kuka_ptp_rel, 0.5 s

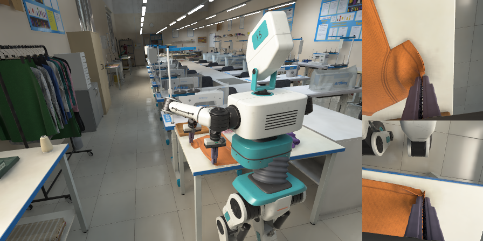R joints 74 -13 -102 90 -107 81 -67, 275 145 17, 1 3 -100, 12 99 3, 3. L joints 94 33 -122 88 -106 48 -122, 582 187 27, 35 -4 -94, 12 99 1, 3. Torso joints 353. Base. Camera -691 648 743, 89 -27 -37, -31 -95 -5

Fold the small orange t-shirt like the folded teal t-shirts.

R: PTP_REL {A1 1.25, A2 7.99, A3 1.57, A4 11.85, A5 -3.91, A6 -3.77, A7 3.80}
R: GRIP(5.7)
L: PTP_REL {A1 5.20, A2 -2.52, A3 2.28, A4 4.71, A5 0.25, A6 6.50, A7 4.99}
L: GRIP(4.5)
